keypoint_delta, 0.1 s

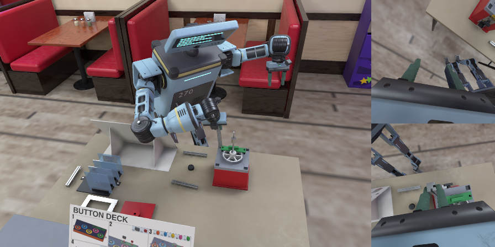R 123 827 1108, 23 85 47, 97 -15 -21, 18. L 464 729 1363, 1 99 -17, -100 -1 -10, 62. Base. Camera 1074, -3 58 81, 100 5 0

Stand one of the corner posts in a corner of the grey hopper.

R506503492508491508476498515 L500500500 B500500500
